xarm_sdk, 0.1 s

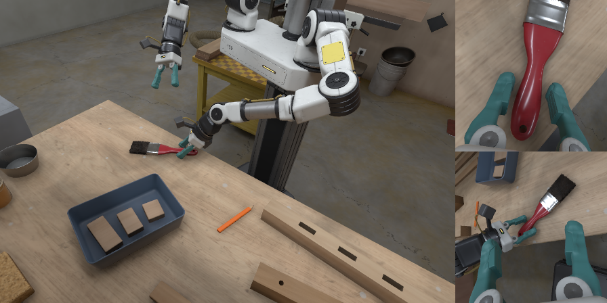R 459 -70 183, 53 52 -68, 32 -86 -40, 72. L 483 60 16, 46 -40 -79, -66 -75 0, 36. Camera 853 624 630, -53 -52 -67, -76 65 10
right.set_servo_cartesian([459.1, -70.2, 183.1, -149.1, -38.1, 0.3])
right.set_gripper_position(850)
left.set_servo_cartesian([482.7, 59.9, 16.4, 179.9, -37.5, -41.0])
left.set_gripper_position(429)

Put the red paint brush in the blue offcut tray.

right.set_servo_cartesian([459.1, -70.0, 183.1, -149.1, -38.1, 0.3])
left.set_servo_cartesian([481.7, 59.2, 16.5, 179.8, -37.5, -41.0])
left.set_gripper_position(4)
